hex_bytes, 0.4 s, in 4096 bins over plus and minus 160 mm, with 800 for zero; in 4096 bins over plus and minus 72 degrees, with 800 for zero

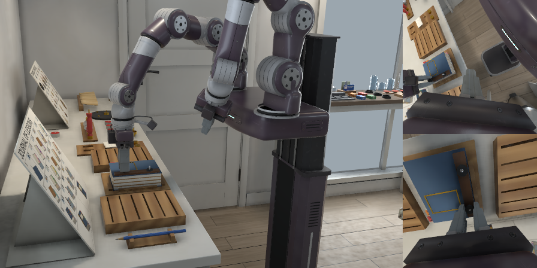R -224 481 1250, 0 100 0, 29 0 -96, 20. L 25 354 1252, -19 85 49, 89 36 -28, 0. Base. Camera 1426, 1 28 96, 100 -3 0

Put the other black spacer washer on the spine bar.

806807878800800800EAD800800800800800800FF4800800800
